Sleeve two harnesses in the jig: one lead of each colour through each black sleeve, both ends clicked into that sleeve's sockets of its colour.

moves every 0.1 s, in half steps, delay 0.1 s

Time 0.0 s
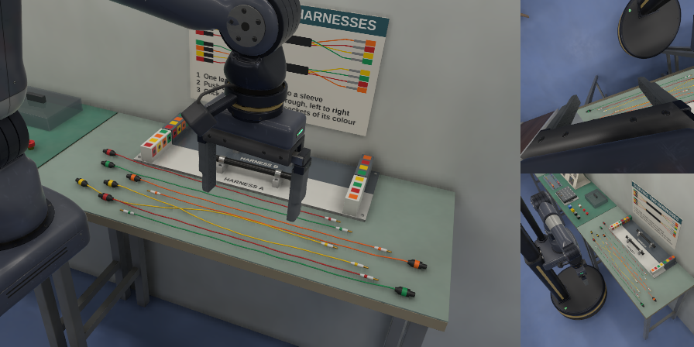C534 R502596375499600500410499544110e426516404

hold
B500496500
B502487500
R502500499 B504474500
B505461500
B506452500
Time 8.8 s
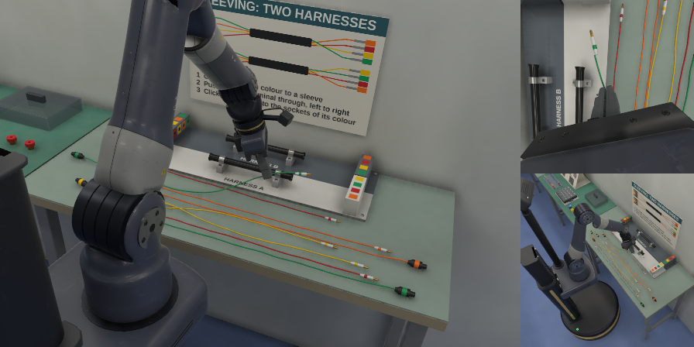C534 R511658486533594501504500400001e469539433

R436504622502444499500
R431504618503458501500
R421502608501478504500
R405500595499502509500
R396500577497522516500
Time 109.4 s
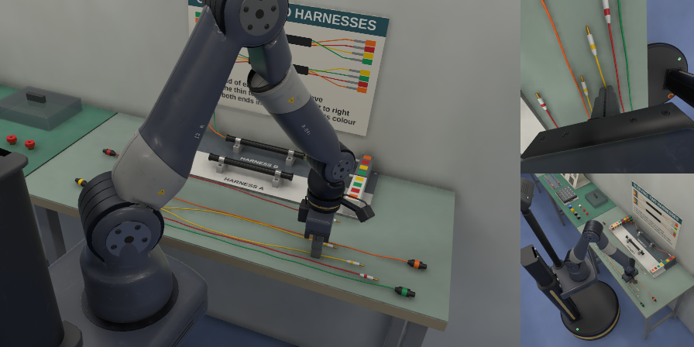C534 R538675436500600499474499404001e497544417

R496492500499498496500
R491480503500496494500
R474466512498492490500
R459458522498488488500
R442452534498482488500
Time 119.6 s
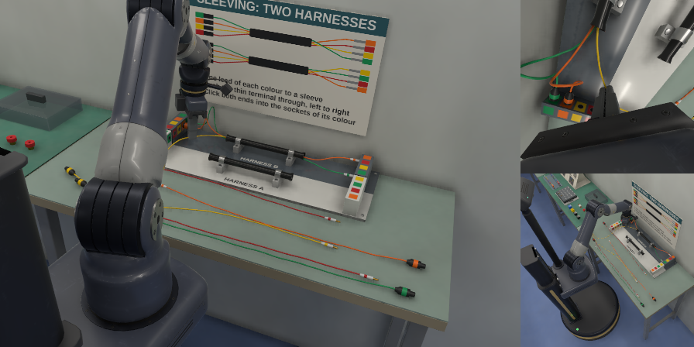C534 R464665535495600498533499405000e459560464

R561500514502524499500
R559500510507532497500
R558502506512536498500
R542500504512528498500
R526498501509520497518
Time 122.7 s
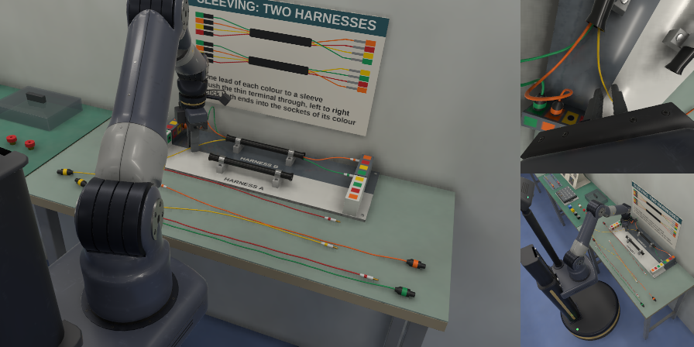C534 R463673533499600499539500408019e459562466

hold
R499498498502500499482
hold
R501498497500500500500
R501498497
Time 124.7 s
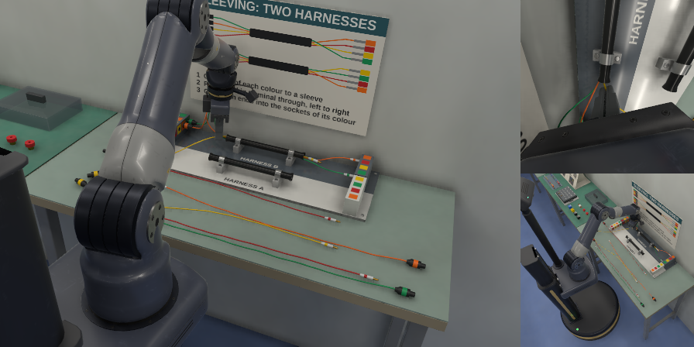C534 R480667538496600506506506400001e467563465

hold
hold
hold
hold
R499498498
hold
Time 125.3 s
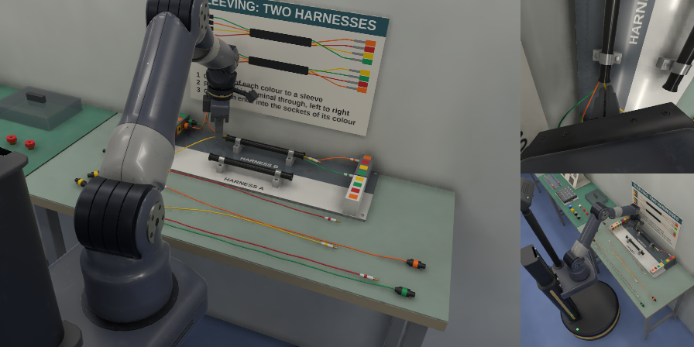C534 R480667539496600506506506400001e467563465

hold
hold
R501498497500500500517
hold
hold
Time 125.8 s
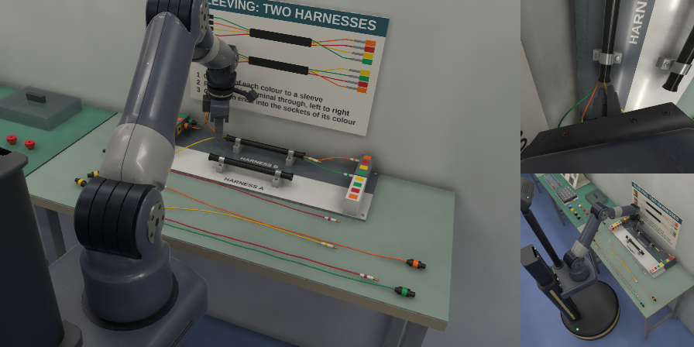C534 R480667539497600506506506400009e467563465

hold
R499494498
R499484496
R502468489
R511452479500504500500
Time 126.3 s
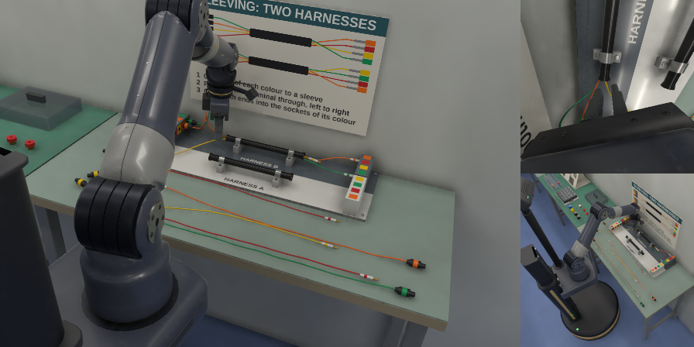C534 R480665538497600506506506400018e467562464

R536448472502508499492
R567456469502512499500
R594466467502518499500
R608482468503520497500
R618494467503522497500
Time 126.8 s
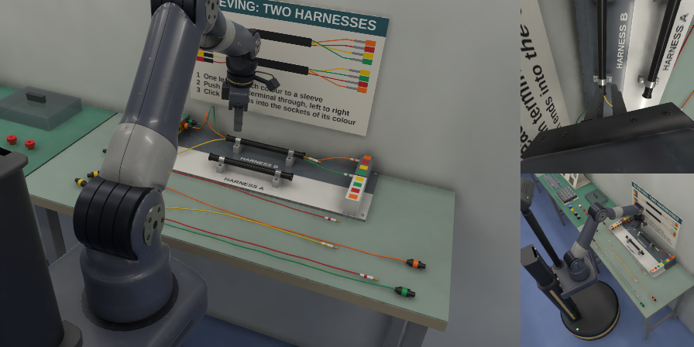C534 R496654531498600508495508400012e472555456

R622502467503522497500
R619506469503522497500
R613508471503522497500
R605510472504520499500
R590512477504516499500
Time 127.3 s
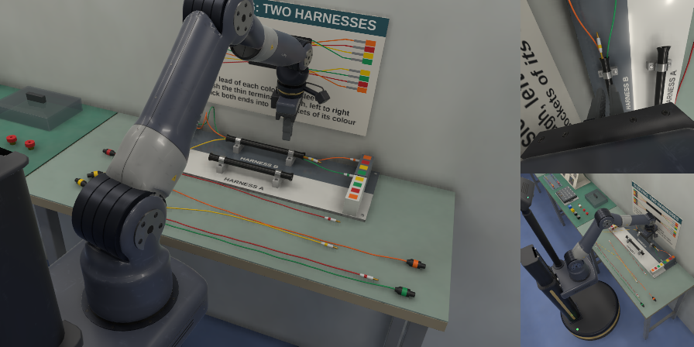C534 R528655523502599511475511404010e486557453

R571510480503514497500
R550508486501510497500
R527502492502504499500
hold
hold
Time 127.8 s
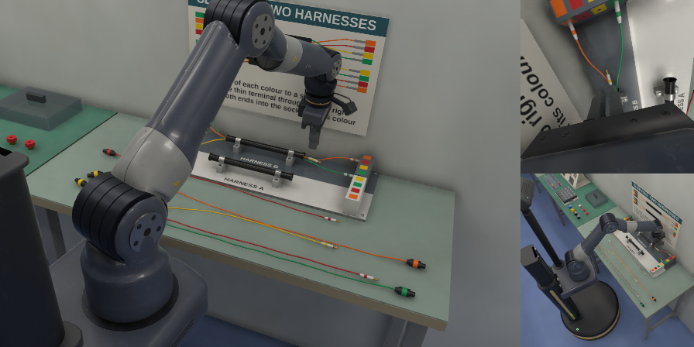C534 R542658519503599512466513407010e494562452

hold
R499498498
R499500498
R499506498504498505500
R499514498507496512500
R503528497511494517500
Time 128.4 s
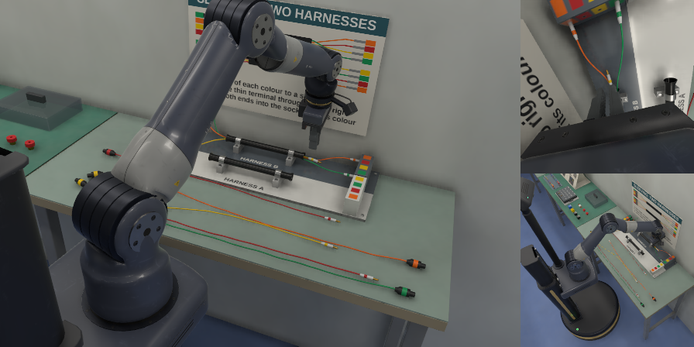C534 R542658520502599514467513407010e495562451

R503538497511492519500
R501538497509494514500
R499532498
R497522499
R499512498
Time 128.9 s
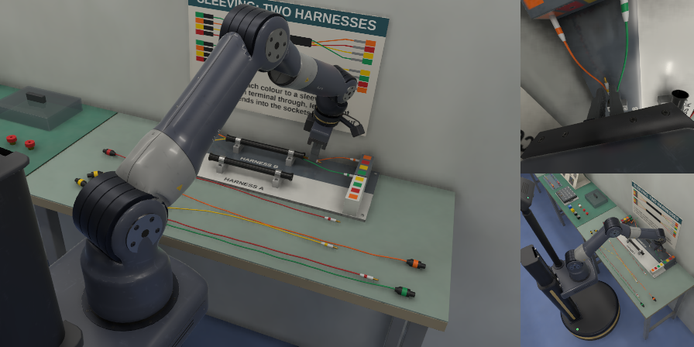C534 R543668519489597521469517406010e501567452

hold
hold
R497500499501500502490
hold
hold
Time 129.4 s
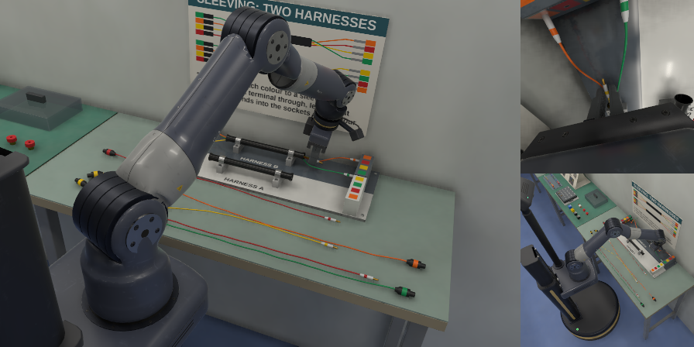C534 R543669519489597521469517406009e502568452

hold
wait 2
R503492497
R511486494
R518474491
R526464488497500499500
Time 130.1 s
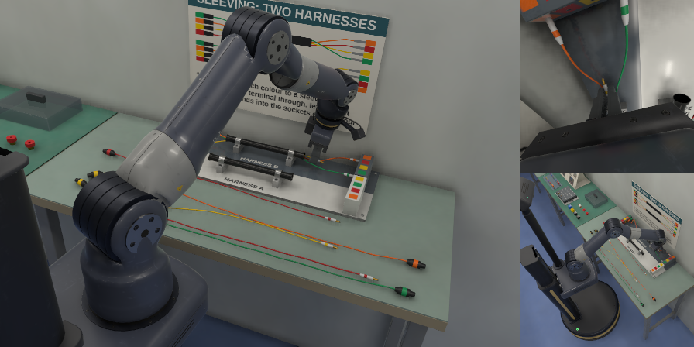C534 R544668519488597521469517406005e502568452

R532462482492502496500
R537470473485504493500
R544488462476504488500
R548506457473506484500
R542522465478506487500
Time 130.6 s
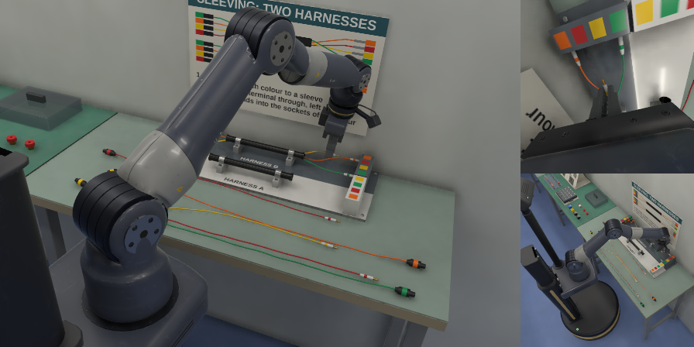C534 R553661513494599510468508406005e504568450

R531528476486502492500
R519524487494500496500
R509514495
R503506497
hold
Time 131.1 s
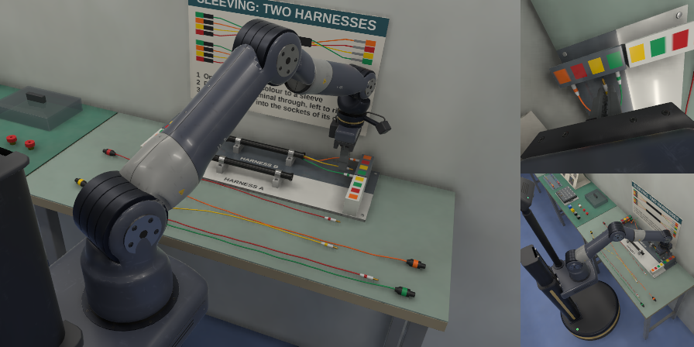C534 R561667508501600499466499406005e507573452

hold
hold
hold
R504498499
R507498497499502498500
R509498495
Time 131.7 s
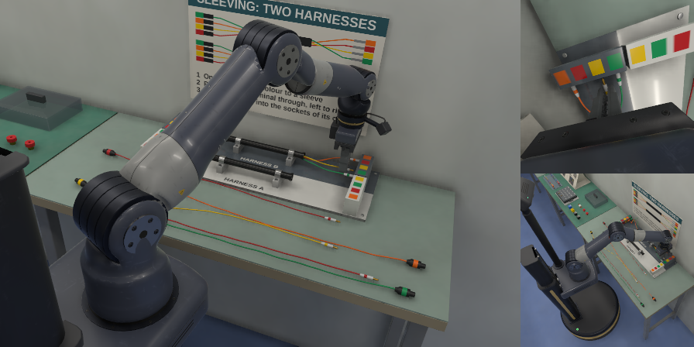C534 R561667507501600499466499406005e507574452

R509498495500500500500
R509500495
R511498494
R512498493
R514498493
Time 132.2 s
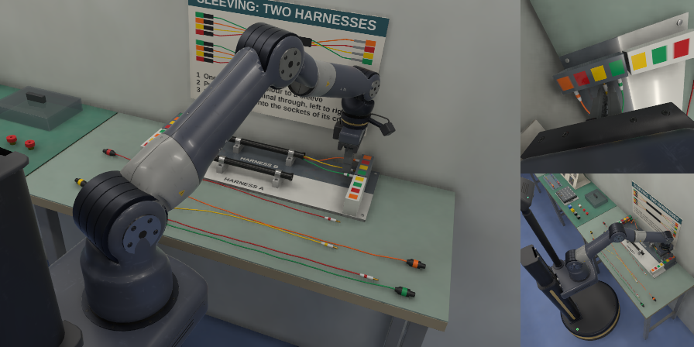C534 R563667507501600499465499406005e508575452

R514498493
R519500493
R521500492
R518500491
R520500490
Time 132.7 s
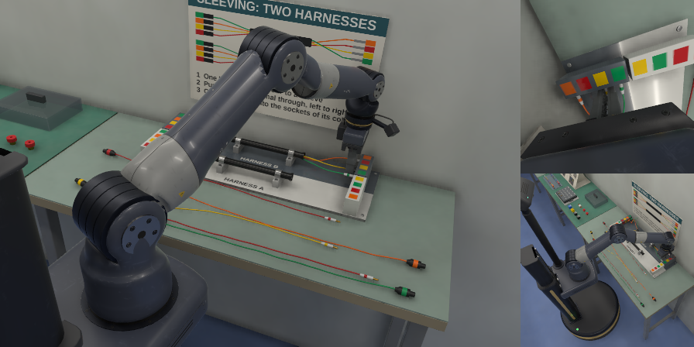C534 R565667506500600499465499406005e509576452

R501500497499500498500
hold
hold
hold
hold
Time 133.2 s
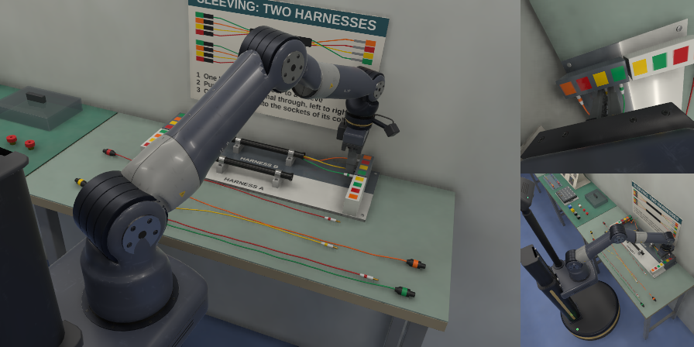C534 R565667506500600498465499406005e509576452

hold
R501498497
R499498498500500500510
R497498499500500500506
hold
R497488499
R495476498500502500500
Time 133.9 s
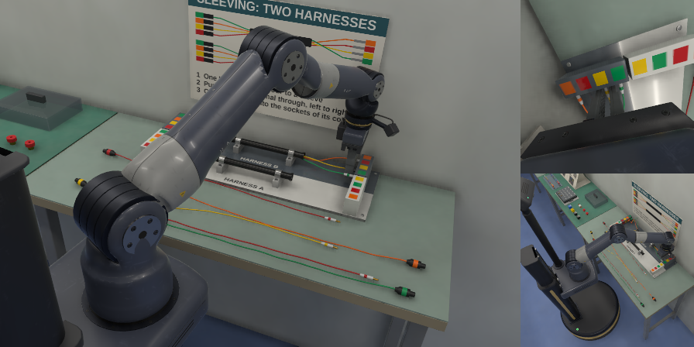C534 R565667506500600498465498406011e509576452

R482464498500508500500
R463456499500516500514
R436452500502530499500
R410454499502540499500
R391466500500550500500
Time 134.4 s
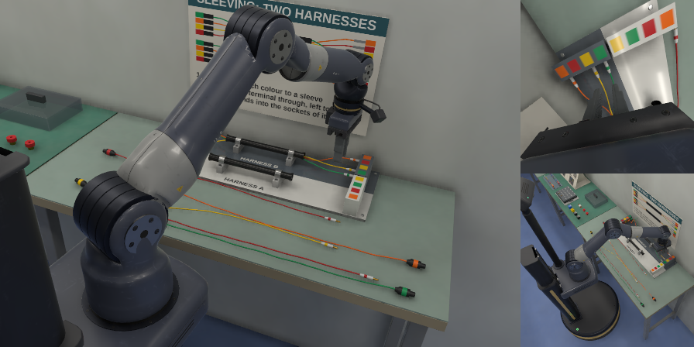C534 R554657506500600499450499413025e503567450

R379480500501556502500
R372492501501558502500
R373498498501558502500
R373502498501558502500
R373502498500560500500
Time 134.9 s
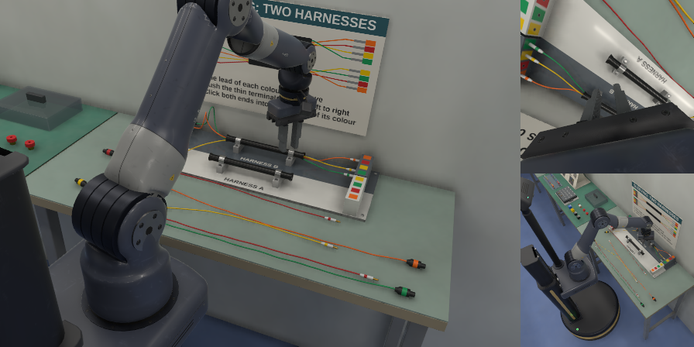C534 R521653506500600499413500450025e485551445

R372502501500560500500
R375500502501558502500
R372502501501560502500
R371502499501560502500
R374502500501560502500
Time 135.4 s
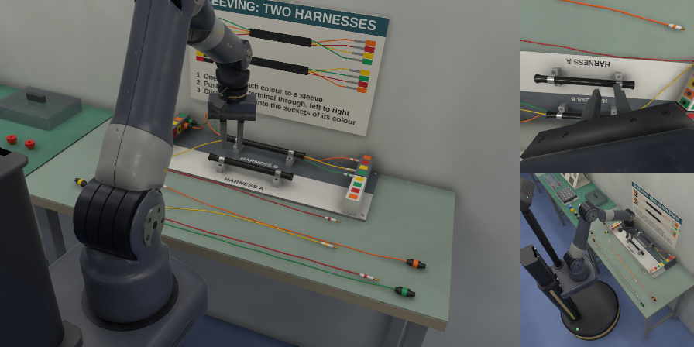C534 R487654507501600499400501504025e468544443

R374502500501560502500
R374502500501558502500
R379504500501556502500
R381506502501556502500
R391510500501552502500
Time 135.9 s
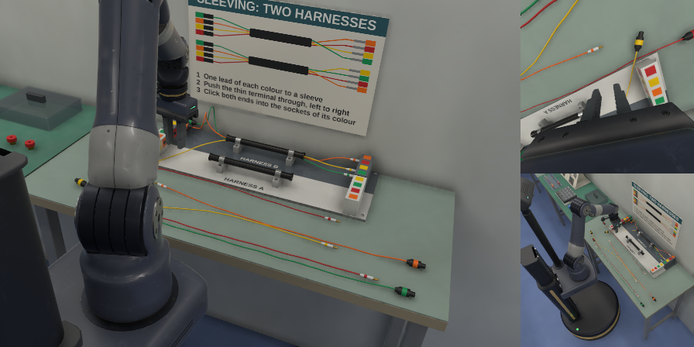C534 R453655507501600499417501556025e454542442

R406512501501544502500
R425512500501536502500
R449508500501526502500
R470504500501516502500
R485502499
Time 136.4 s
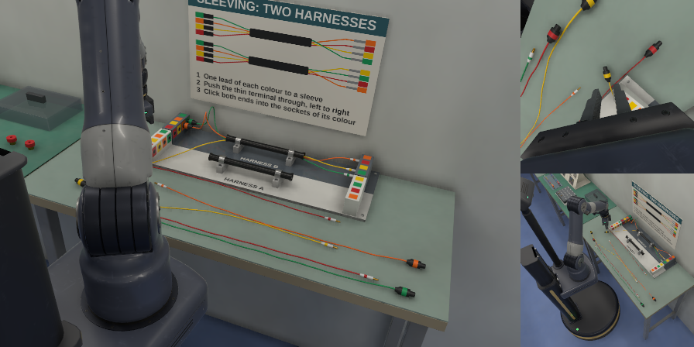C534 R432658507501600499440501580025e444544444

hold
hold
hold
R503510497502500499500
R502524495503502497500
R502540493505502496500
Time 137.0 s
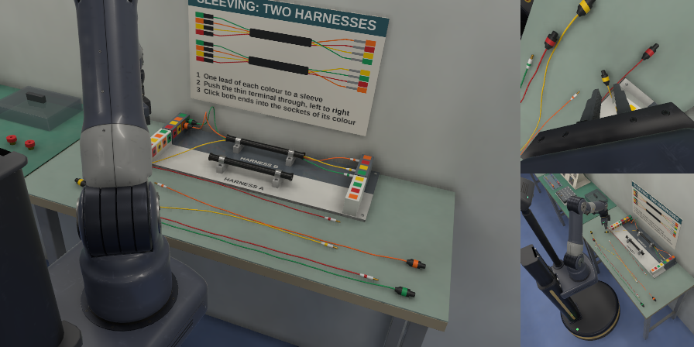C534 R431659507501600500442500581025e443544444

R502550495505500496500
R503548497
R502540499
R504528499
R502514499
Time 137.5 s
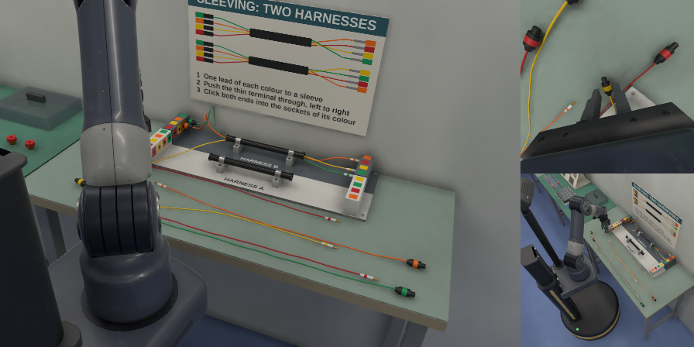C534 R431672506503600502442500582025e441549450

R501506497
hold
hold
R502498499500500500475
hold
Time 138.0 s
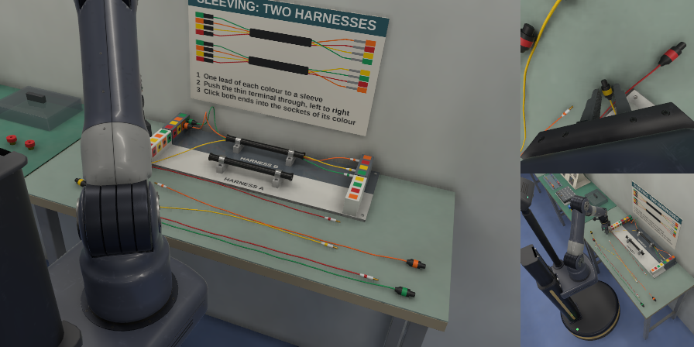C534 R431674506503600502442500582025e441550452

hold
hold
hold
hold
R501486497
R501472497
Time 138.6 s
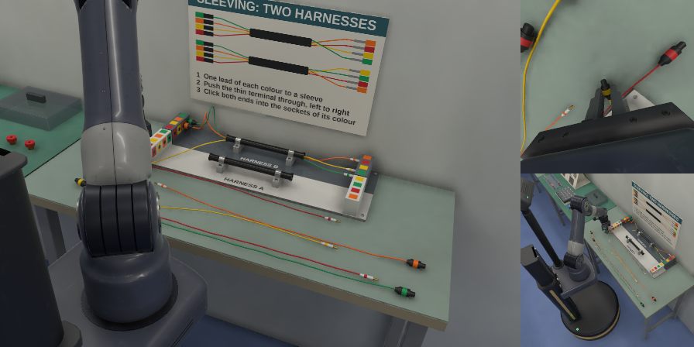C534 R431674506503600502442500582015e441550452

R502450499500502500500
R508434504502504499500
R520432514508514499500
R536442527513526500500
R553460544521540499500
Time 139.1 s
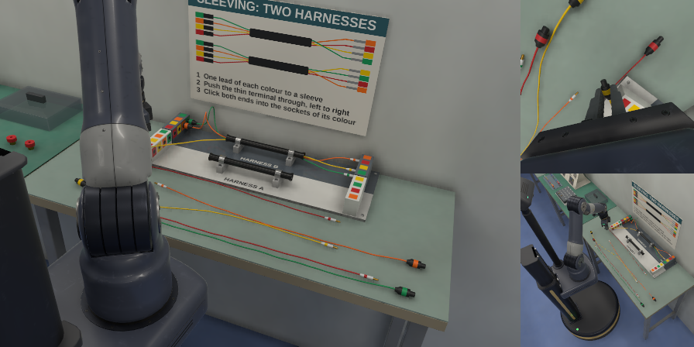C534 R433660508504600505447498585015e443544444

R571480559530554500500
R575498570535560502500
R574506577538562505500
R567516582540560509500
R558522581538556511500
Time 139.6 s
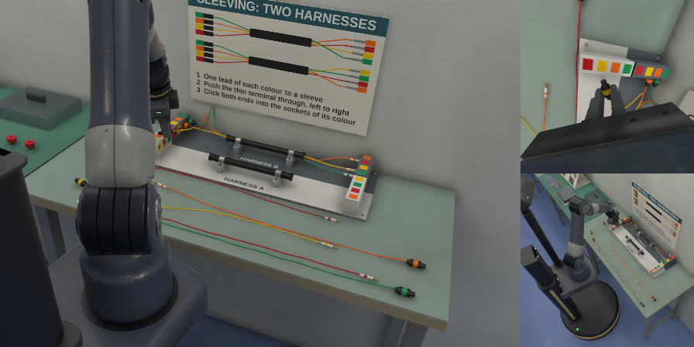C534 R450656524510596528492473596015e449544445

R542528572532544512500
R526532559525530510500
R514534544515518505500
R503528526
R499518513503502501500
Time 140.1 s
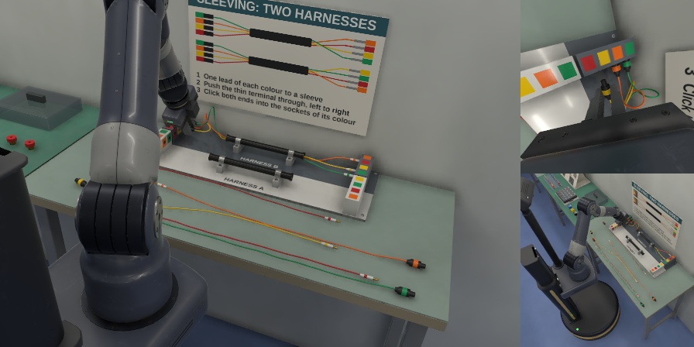C534 R461664542516587546529451582015e452552456

R498510505
hold
R500500500
hold
hold
hold
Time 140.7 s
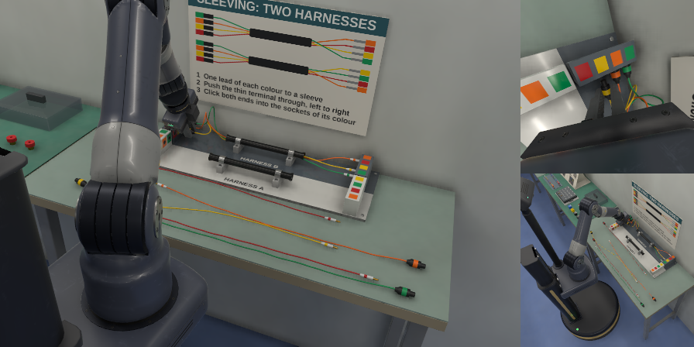C534 R460667545516587547530451582015e452555459

hold
hold
R499500496
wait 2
R502498499
hold
R500498500
R496498501500498500500
R494498502
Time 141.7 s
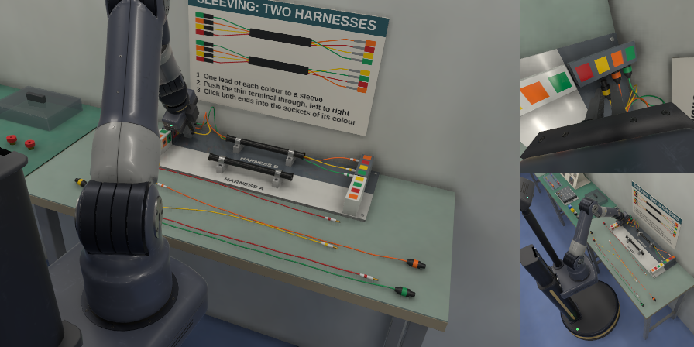C534 R460667545516587547530451582015e452555459

R493498503
R491498503
R490498502
R492498501
R489498504
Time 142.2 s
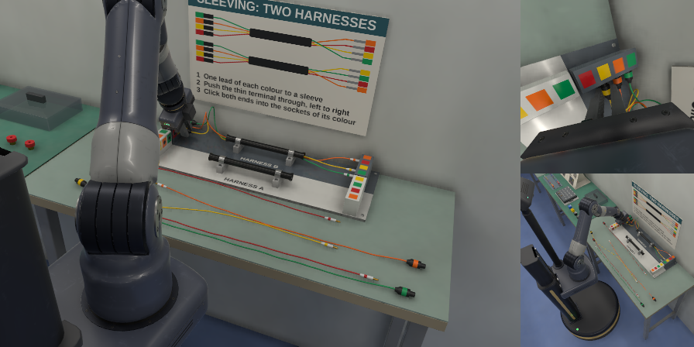C534 R457667546516587546529451582015e451555459

R487498505
R487498505502498499500
R485498506
R481498507
R479498508
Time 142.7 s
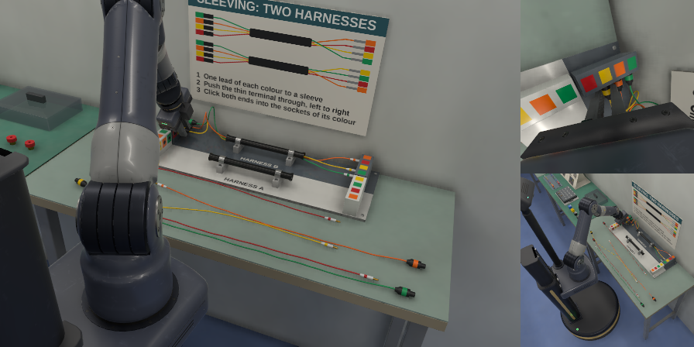C534 R456667546517587546529451582015e449556460

R481498507
R478498508
R500498500500500500500
R500498500501498502500
hold
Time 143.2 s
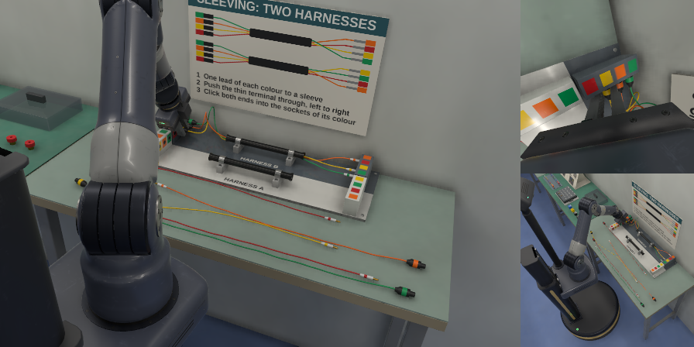C534 R455667547518587545529451582015e449556460

R496498500503498501500
hold
hold
R497498499
R499498498500500500510
R499498498500500500504
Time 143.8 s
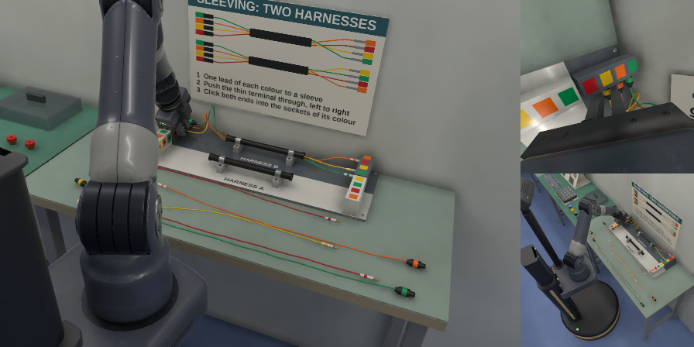C534 R455667547517587546529451582015e449556460

R500496496
R501490491
R500480487
R501468478499496498500
R504460471497492497495
